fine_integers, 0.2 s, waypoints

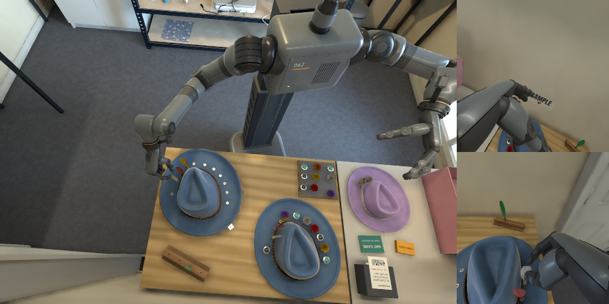R 325 -568 1035, 15 46 -88, 74 -64 -21, 4, tips 17 32 123, 25 61 125, 6 44 74, -13 41 66. L 499 76 1391, 20 -83 -52, -96 -27 5, 96, tips 17 13 122, 29 -106 123, 6 -107 125, -18 -107 121. Base. Camera 657 -420 1963, -38 10 -92, 17 98 4
32531,-56805,103548,-25071,-10706,-4592,415,1660,3193,12343,2477,6109,12488,560,4406,7417,-1315,4055,6610,49907,7621,139135,18464,-13637,9968,9600,1685,1265,12195,2906,-10597,12349,560,-10689,12460,-1799,-10703,12099,0,0,0

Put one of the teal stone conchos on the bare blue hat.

30580,-57745,108991,-25052,-10697,-4606,1866,1662,2006,12345,2575,7294,12487,560,4420,7462,-1330,3997,6556,49903,7609,139136,18463,-13644,9971,9600,1683,1261,12196,2905,-10594,12350,560,-10686,12460,-1800,-10705,12098,-1,0,1
